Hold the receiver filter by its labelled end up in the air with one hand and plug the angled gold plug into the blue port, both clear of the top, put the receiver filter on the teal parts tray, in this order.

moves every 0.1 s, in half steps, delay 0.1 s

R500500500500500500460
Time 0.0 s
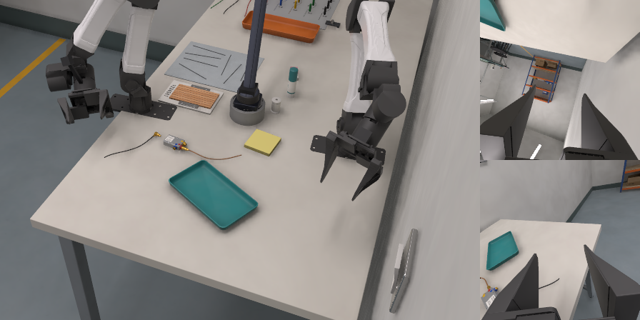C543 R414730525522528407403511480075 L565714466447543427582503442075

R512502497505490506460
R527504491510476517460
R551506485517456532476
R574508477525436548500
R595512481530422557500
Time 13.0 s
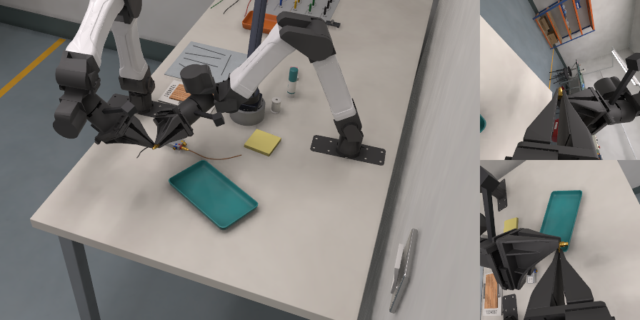C543 R461722495568573494462528412005 L465712499434509426460412525007

hold
hold
R489488495502502498500
R473480495498500502500
R461468510495498507500
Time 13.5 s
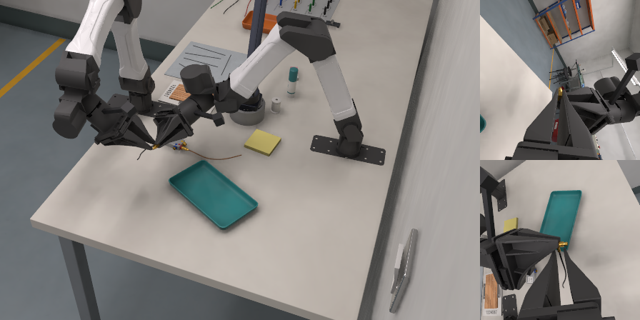C543 R461722495568573494461529412014 L465712499434509426460412525007

R456454539489494511500
R465458570486490517500
R483470596484486524500
R499486615483484528540 L500508482504500500500
R510514624487482529500 L500478458515500513500
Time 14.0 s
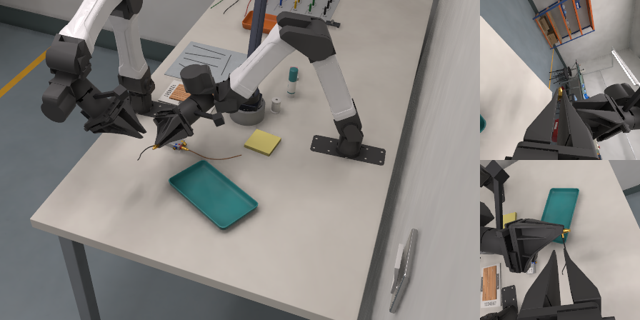C543 R455715500564576489461519410014 L465712499434509426460412525007

R508538622493484531500 L504460421529498527500
R503554614495484531500 L511448384546498538500
R498562605495486531500 L513434368561500550500
R497568597493486531500 L510428378576506557500
R495574589491486531500 L500442416584516556500
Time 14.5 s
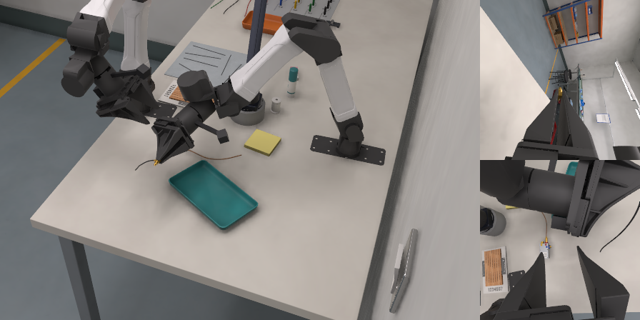C543 R458720521553584490466511407054 L468709483435514425470405508007

R494580583489486529500 L483468468591528549500
R493588577489488529500 L466494519596540539500
R495594571489488527500 L452512565599550528500
R497598557492490525500 L449516595598552521500
R500596538496494520500 L456510609592550515500
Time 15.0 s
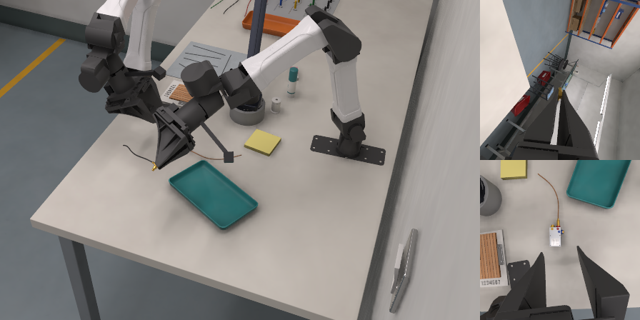C543 R459734537543590490469504405054 L465703475422525443494406466007

R504586518 L470498605582544512500
R504570498495500513500 L483490594569536509500
R503550486493504509500 L491484575553528507500
L499478552
L501474532
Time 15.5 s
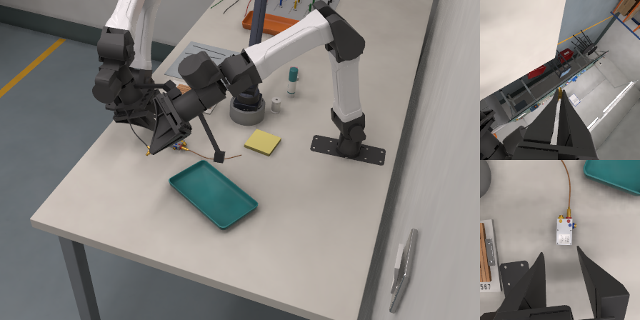C543 R461746542538592492473503404054 L459706490411538475487426434007

hold
hold
L502462504505502508500
hold
hold
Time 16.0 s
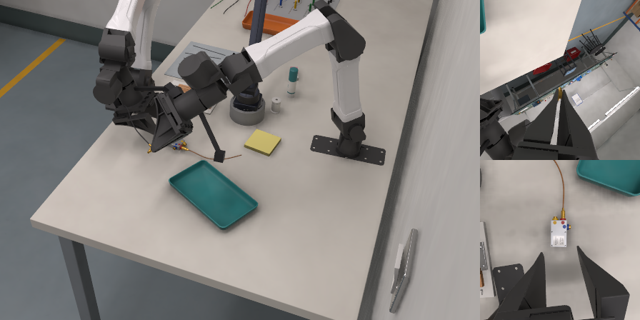C543 R460747540537592489471500404054 L459708493411541480483430430007

hold
R502518500498500504500
R508530501499500506500
R516550502499502508500
R520564502501502508500
R518562496
